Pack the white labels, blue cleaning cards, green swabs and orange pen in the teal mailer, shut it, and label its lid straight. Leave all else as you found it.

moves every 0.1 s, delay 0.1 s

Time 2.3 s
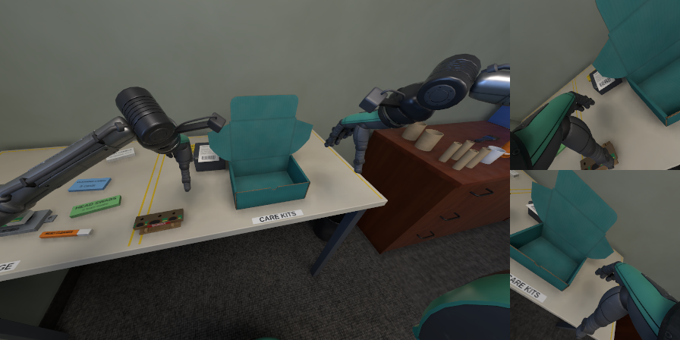C540 R562562341500600500474500596096t515488623i521606624m504606625r487607622l472604602e624512252 L459576336500600500527500404096t515512623i521394624m504394625r487393622l472396602e403558262 E485532

hold
R502500502
R508499508501501501500e502506501
R518500519502503503500e504515504
R530502531503504504500e506525507
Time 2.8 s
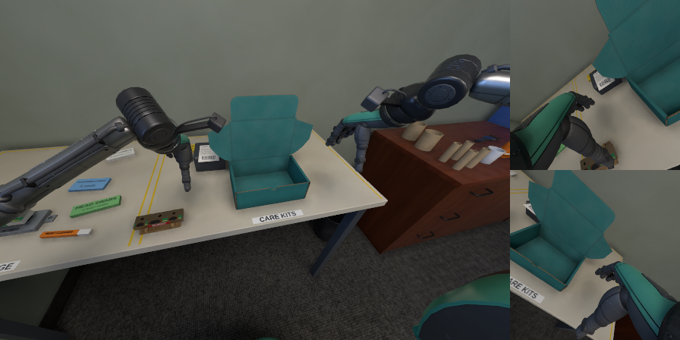C540 R565561344498600502475498597096t515488623i521606624m504606625r487607622l472604602e625514253 L459576336500600500527500404096t515512623i521394624m504394625r487393622l472396602e403558262 E485532

R539509541503505505500e506533512
R545518546503505504500e504539517
R545529548502505503500e500540523 L500499500
R540538546501503500500e496539527
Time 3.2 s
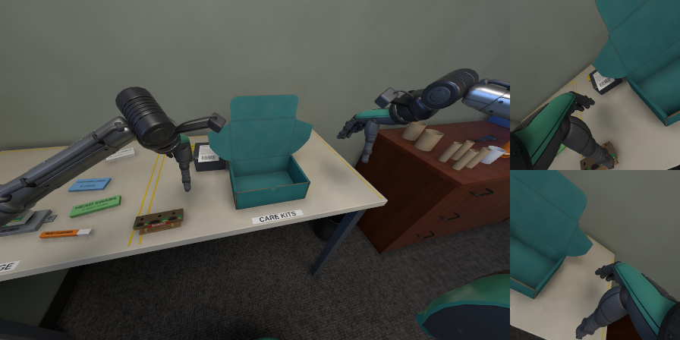C540 R581568362492600505482494598096t515488623i521606624m504606625r487607622l472604602e626529259 L459576336500600500527500404096t515512623i521394624m504394625r487393622l472396602e403558262 E485532

R532544541499501498500e492537529
R524543536498500496500e489530528
R515537530499499495500e487522527
R509528522499498494500e489513520
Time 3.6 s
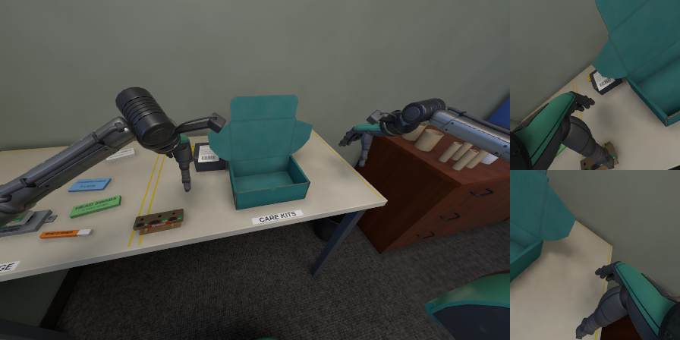C540 R592585377495600502482497598096t515488623i521606624m504606625r487607622l472604602e622542271 L459576336500600500527500404096t515512623i521394624m504394625r487393622l472396602e403558262 E485532

R505518513
R502507506500499497500
R501502501
hold
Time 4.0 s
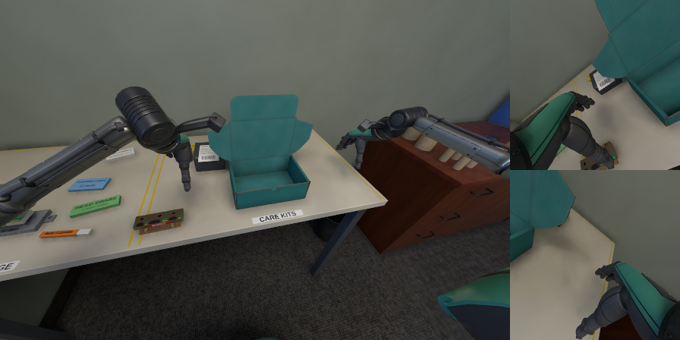C540 R593590381500600501480499598096t515488623i521606624m504606625r487607622l472604602e620544275 L459576336500600500527500404096t515512623i521394624m504394625r487393622l472396602e403558262 E485532

hold
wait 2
B501501501
B502503502
B503504503
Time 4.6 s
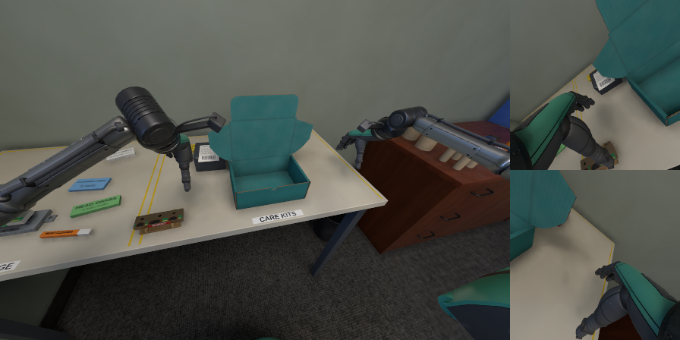C540 R593590381500600502480498598096t515488623i521606624m504606625r487607622l472604602e619544275 L459576336500600500527500404096t515512623i521394624m504394625r487393622l472396602e403558262 E485532

B504505504
B505506505
B506507506
B506508506
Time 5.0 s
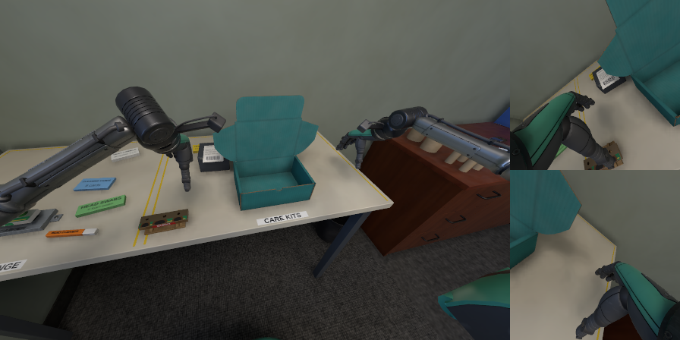C540 R593590381500600501480499598096t515488623i521606624m504606625r487607622l472604602e620544274 L459576336500600500527500404096t515512623i521394624m504394625r487393622l472396602e404558262 E485532

B506508507
B506509507
B507509507
B507509506
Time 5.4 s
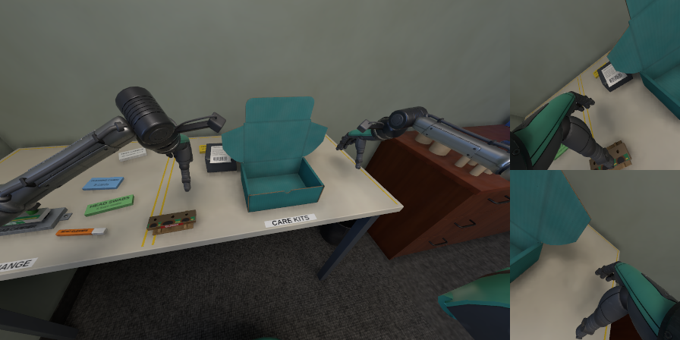C540 R593590381500600501480499598096t515488623i521606624m504606625r487607622l472604602e620544275 L459576336500600500527500404096t515512623i521394624m504394625r487393622l472396602e403558262 E485532

B507508507
B506507507
B506507506
B505507505
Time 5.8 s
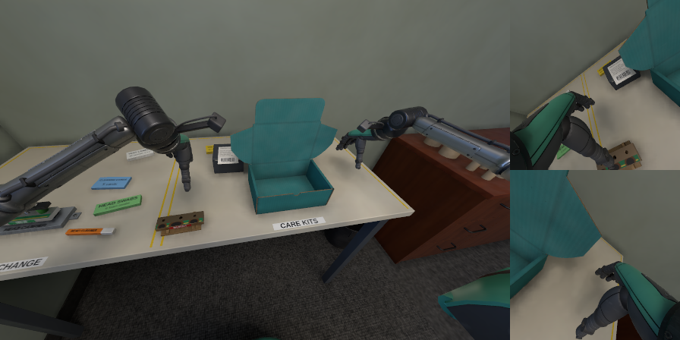C540 R593590381500600501480499598096t515488623i521606624m504606625r487607622l472604602e620544274 L459576336500600500527500404096t515512623i521394624m504394625r487393622l472396602e403558262 E485532

B504506504
B503504504
B503503503
hold
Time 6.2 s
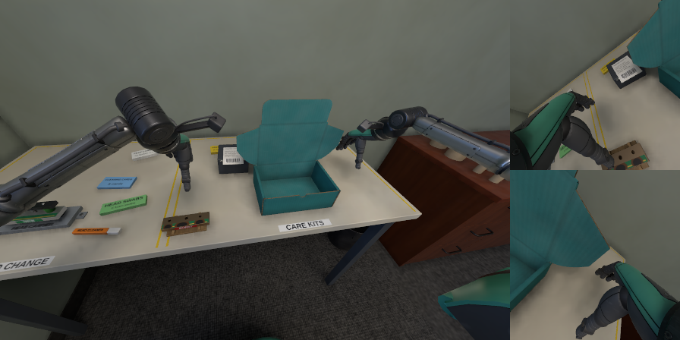C540 R594589381500600501480499598096t515488623i521606624m504606625r487607622l472604602e620544274 L459576336500600500527500404096t515512623i521394624m504394625r487393622l472396602e404558262 E485532

hold
hold
B500501500
hold
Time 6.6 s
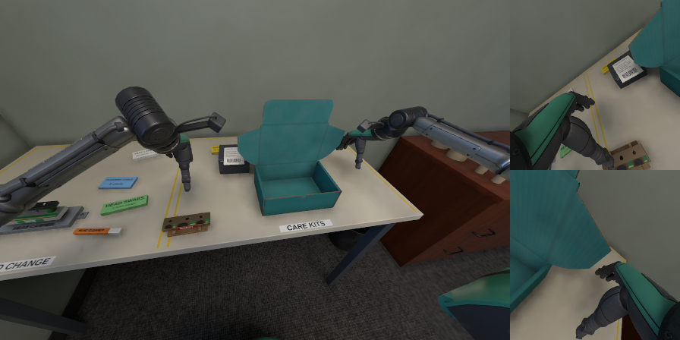C540 R593590381500600501480499598096t515488623i521606624m504606625r487607622l472604602e619544274 L459576336500600500527500404096t515512623i521394624m504394625r487393622l472396602e403558262 E485532

B501501501
B501501502
B502502502
B502502501
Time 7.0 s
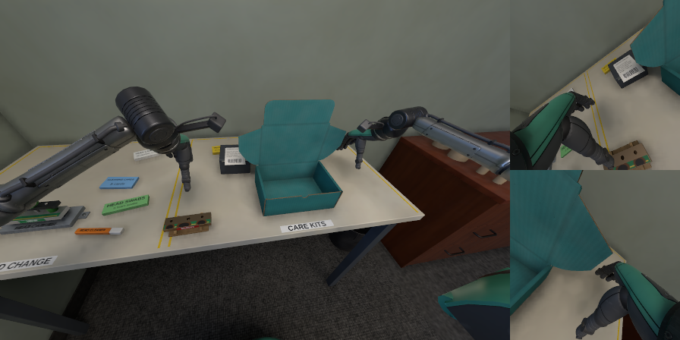C540 R593590381500600501480499598096t515488623i521606624m504606625r487607622l472604602e620544274 L459576336500600500527500404096t515512623i521394624m504394625r487393622l472396602e403558262 E485532

B502502501
B502503502
B502503503
B502503503
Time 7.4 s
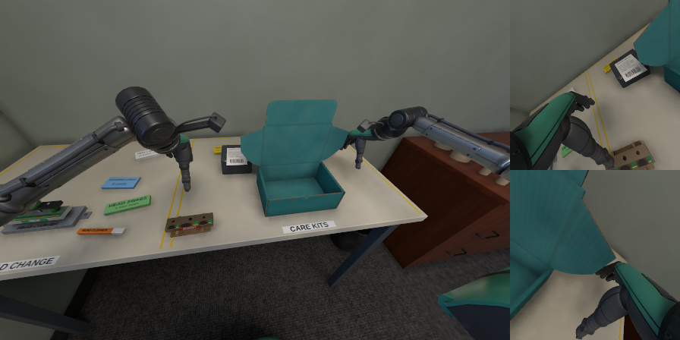C540 R593590381500600501480499598096t515488623i521606624m504606625r487607622l472604602e620544274 L459576336500600500527500404096t515512623i521394624m504394625r487393622l472396602e403558262 E485532

B502503503
B503504502
B503504503
B503504503
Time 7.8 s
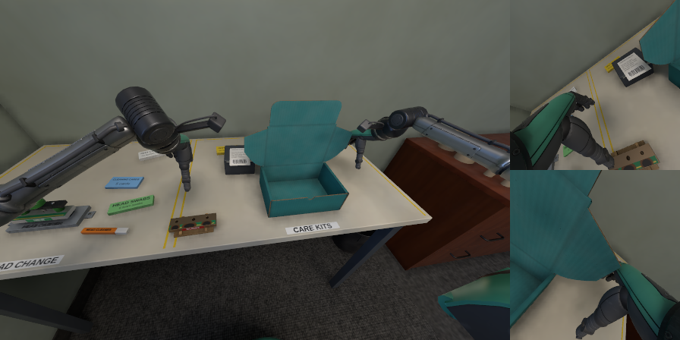C540 R593590381500600501480499598096t515488623i521606624m504606625r487607622l472604602e620544274 L459576336500600500527500404096t515512623i521394624m504394625r487393622l472396602e403558262 E485532

B503504503
B503504503
B503504504
B504504504
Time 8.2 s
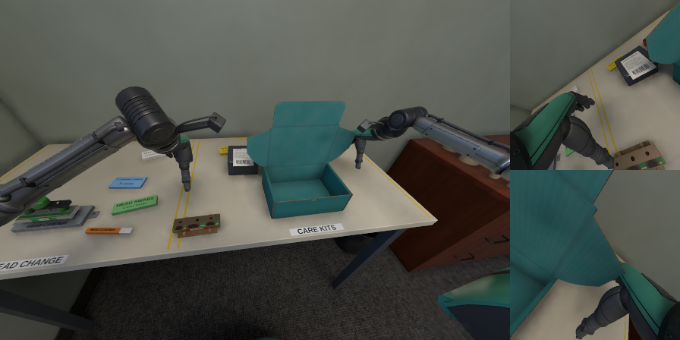C540 R593590381500600501480499598096t515488623i521606624m504606625r487607622l472604602e620544274 L459576336500600500527500404096t515512623i521394624m504394625r487393622l472396602e404558262 E485532

B504505503
B504505503
B503505504
B504504504
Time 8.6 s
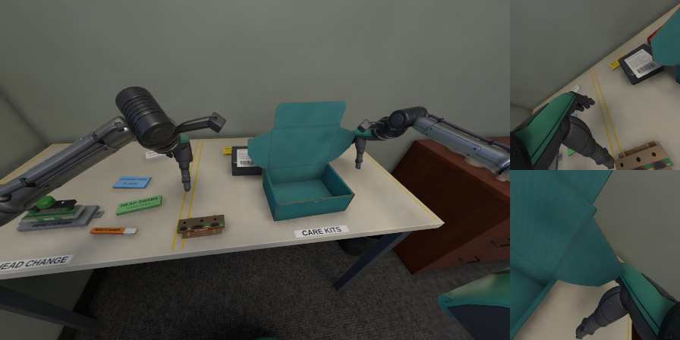C540 R594590381500600501480499598096t515488623i521606624m504606625r487607622l472604602e620544274 L459576336500600500527500404096t515512623i521394624m504394625r487393622l472396602e404558262 E485532

B504504504
B504504504
B503505504
B503505503
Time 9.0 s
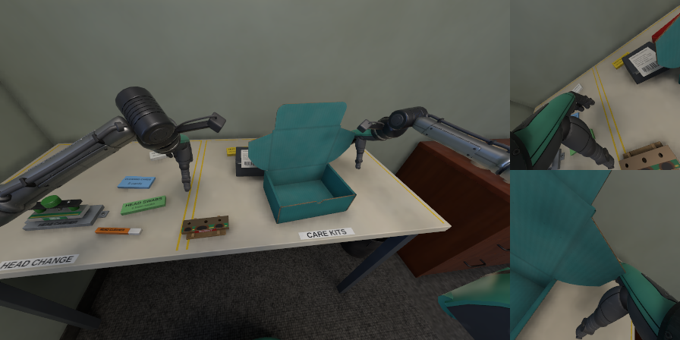C540 R593590381500600501480499598096t515488623i521606624m504606625r487607622l472604602e620544274 L459576336500600500527500404096t515512623i521394624m504394625r487393622l472396602e404558262 E485532

B503505503
B503504504
B503504504
B504504503
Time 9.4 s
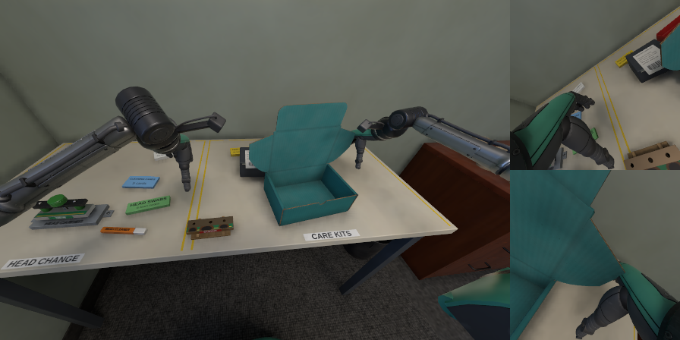C540 R594590381500600501480499598096t515488623i521606624m504606625r487607622l472604602e620544274 L459576336500600500527500404096t515512623i521394624m504394625r487393622l472396602e403558262 E485532

B504504503
B503503503
B502503503
B502503502
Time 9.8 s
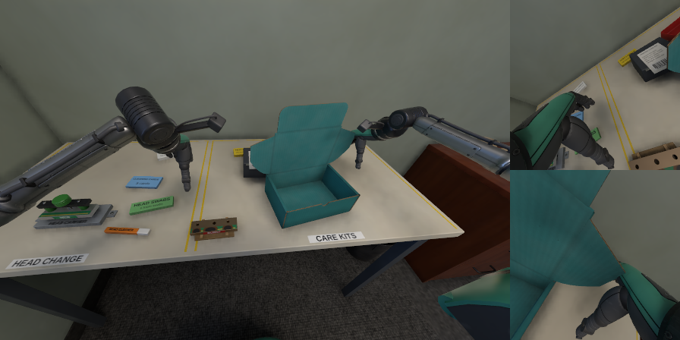C540 R594590380500600501480499598096t515488623i521606624m504606625r487607622l472604602e620544274 L459576336500600500527500404096t515512623i521394624m504394625r487393622l472396602e404558262 E485532

B502503502
B502503502
B502503502
B502503502
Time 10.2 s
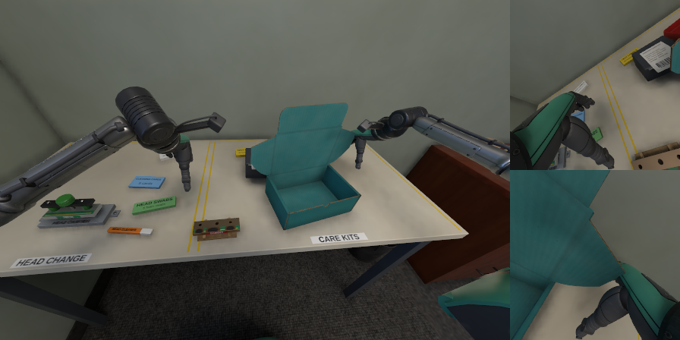C540 R593590381500600501480499598096t515488623i521606624m504606625r487607622l472604602e620544274 L459576336500600500527500404096t515512623i521394624m504394625r487393622l472396602e403558262 E485532

hold
B502501502
B501501501
hold
